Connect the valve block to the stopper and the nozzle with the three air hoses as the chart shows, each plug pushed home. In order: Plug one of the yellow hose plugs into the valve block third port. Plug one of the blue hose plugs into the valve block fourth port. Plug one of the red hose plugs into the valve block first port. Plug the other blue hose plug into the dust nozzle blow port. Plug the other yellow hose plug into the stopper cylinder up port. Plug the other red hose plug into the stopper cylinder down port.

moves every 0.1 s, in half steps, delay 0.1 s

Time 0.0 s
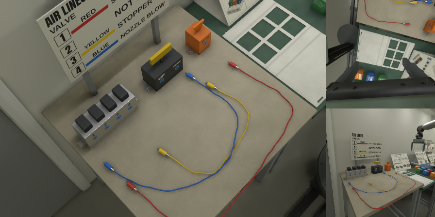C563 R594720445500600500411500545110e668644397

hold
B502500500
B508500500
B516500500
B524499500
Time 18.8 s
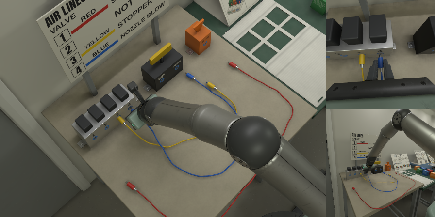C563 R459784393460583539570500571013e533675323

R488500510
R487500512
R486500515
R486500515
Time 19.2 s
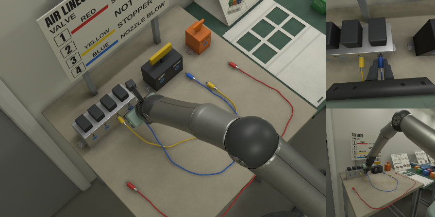C563 R458784394461584538570500571013e532677324

R484500515
hold
hold
R492500507
R495500504
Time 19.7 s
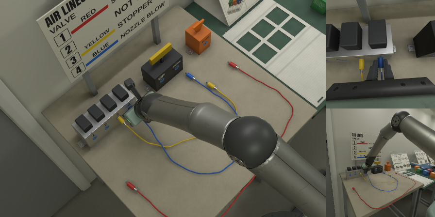C563 R457784395461584538570500571013e532678325

R498500501
R499500498
hold
hold
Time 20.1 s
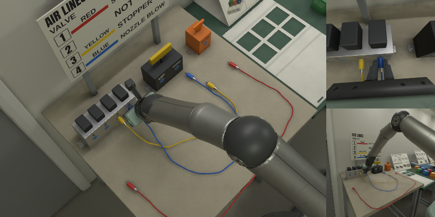C563 R457784395460583539570500571013e532677324

R501498498500500500516
hold
hold
hold
hold
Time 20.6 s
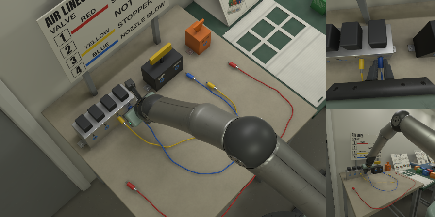C563 R457784395460583539570500571013e532677324

hold
hold
R500502500
hold
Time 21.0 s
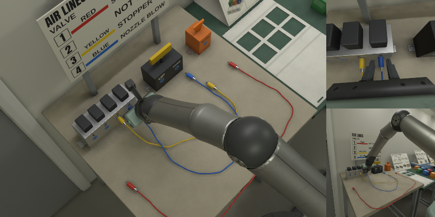C563 R458783394460583539570500571029e532677324

hold
hold
R511486486
R520472469502498501500
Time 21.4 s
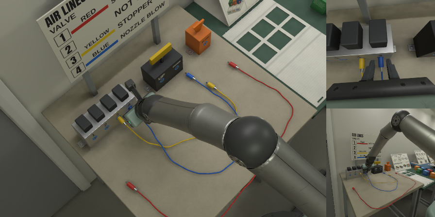C563 R458784394460583539570500571029e532677324

R521470444503498503500
R514482421504498505500
R505496405506498506500
R498506396509498508500
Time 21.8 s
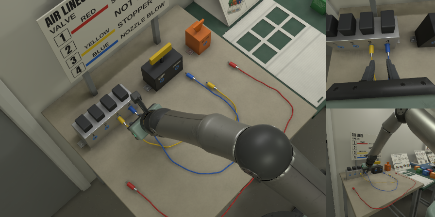C563 R462778380457581540569501572029e536669316

R493512394509496508500
R493512394508496506500
R495512395508496506500
R493514395509496508500
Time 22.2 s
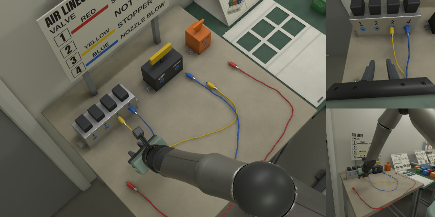C563 R461781356451575544567500574029e534665297

R495516401506498506500
R494516412504498505500e493510427
R496512432503500503500e496508447
R499510454502500501500e497508461
